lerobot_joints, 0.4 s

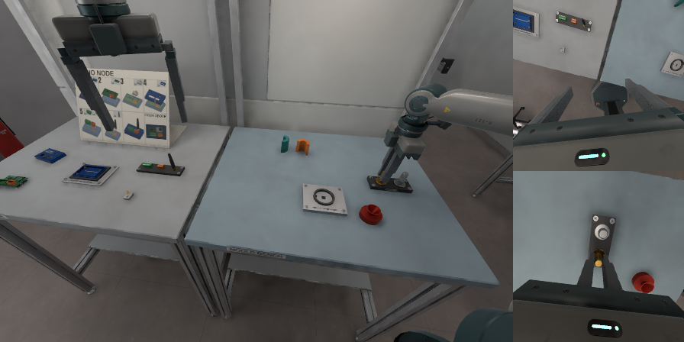R joints 117 76 -122 99 -85 83 -46, 522 -561 44, 0 0 -100, -92 39 0, 18. L joints 123 26 -94 94 -59 98 -111, 554 96 321, 0 0 -100, 0 -100 0, 128. Torso joints 666. Camera 136 -23 518, 72 -18 -67, -25 -97 0
{"right_j1.pos": 116.9, "right_j2.pos": 75.9, "right_j3.pos": -122.5, "right_j4.pos": 98.9, "right_j5.pos": -84.7, "right_j6.pos": 82.9, "right_j7.pos": -46.3, "right_grip.pos": 14, "left_j1.pos": 123.2, "left_j2.pos": 25.9, "left_j3.pos": -94.3, "left_j4.pos": 94.0, "left_j5.pos": -59.5, "left_j6.pos": 98.1, "left_j7.pos": -110.7, "left_grip.pos": 100, "t1.pos": 666.0}

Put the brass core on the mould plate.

{"right_j1.pos": 117.1, "right_j2.pos": 76.0, "right_j3.pos": -122.3, "right_j4.pos": 99.3, "right_j5.pos": -84.6, "right_j6.pos": 83.2, "right_j7.pos": -46.0, "right_grip.pos": 0, "left_j1.pos": 123.2, "left_j2.pos": 25.9, "left_j3.pos": -94.3, "left_j4.pos": 94.1, "left_j5.pos": -59.5, "left_j6.pos": 98.1, "left_j7.pos": -110.7, "left_grip.pos": 100, "t1.pos": 666.1}
